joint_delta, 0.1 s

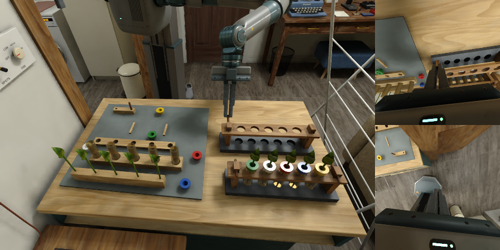R joints 127 38 -85 127 130 -93 92, 373 -141 1260, 0 0 -100, 0 -100 0, 2. L joints 100 105 -109 125 61 -62 48, 440 615 974, 47 17 -87, -34 94 0, 6. Torso joints 748. Base. Camera 998 744 1485, -62 -33 -71, -43 90 -5

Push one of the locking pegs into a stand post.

R500500500500500500500504 L499489501488503502499494 B500500500
